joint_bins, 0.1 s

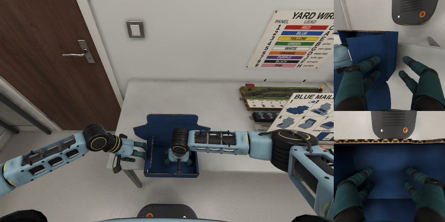R joints 52 24 -96 96 52 -74 -10, 347 -43 817, 0 0 -100, 0 100 0, 67, tips 19 -42 131, 19 42 131, -19 41 131, -19 -41 131. L joints 17 58 -53 120 63 -56 -41, 347 121 894, 7 -49 -87, 0 87 -49, 46, tips 19 36 132, 19 -26 131, -19 -29 132, -19 29 132. Torso joints 813. Base. Head 1 53. Camera 125 3 1504, 60 1 -80, 1 -100 0

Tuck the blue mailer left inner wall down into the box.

128 128 128 128 128 128 128 156 128 128 128 128 128 128 128 128 128 128 128 128 128 124 127 126 125 128 129 167 128 127 127 128 127 127 128 129 127 128 127 128 128 128 128 128 128 128
